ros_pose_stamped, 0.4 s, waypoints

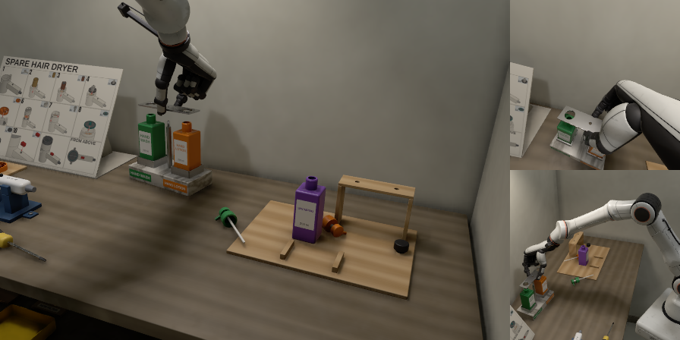R 726 283 1028, -9 33 -94, 97 25 0, 21, tips 22 37 177, 21 94 178, 9 64 89, -15 61 79, -31 59 72. Base. Camera 90 -631 1306, 67 65 -37, 71 -71 4
pose: {position: {x: 0.7259, y: 0.2829, z: 1.0275}, orientation: {x: -0.604, y: -0.778, z: -0.105, w: 0.138}}
gripper: {position: 0.0210}
thumb: {thumb_x: 0.0222, thumb_y: 0.0366, thumb_z: 0.1766}
index: {index_x: 0.0213, index_y: 0.0938, index_z: 0.1782}
middle: {middle_x: 0.0092, middle_y: 0.0639, middle_z: 0.0891}
ring: {ring_x: -0.0145, ring_y: 0.0612, ring_z: 0.0791}
little: {little_x: -0.0314, little_y: 0.0593, little_z: 0.0720}
base: {forward: 0.0000, left: 0.0000, turn_left: 0.000}

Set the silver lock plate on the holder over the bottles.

pose: {position: {x: 0.7259, y: 0.2868, z: 1.0106}, orientation: {x: -0.604, y: -0.777, z: -0.109, w: 0.138}}
gripper: {position: 0.0060}
thumb: {thumb_x: 0.0233, thumb_y: 0.0496, thumb_z: 0.1736}
index: {index_x: 0.0233, index_y: 0.0798, index_z: 0.1742}
middle: {middle_x: 0.0092, middle_y: 0.0640, middle_z: 0.0891}
ring: {ring_x: -0.0147, ring_y: 0.0617, ring_z: 0.0786}
little: {little_x: -0.0303, little_y: 0.0593, little_z: 0.0726}
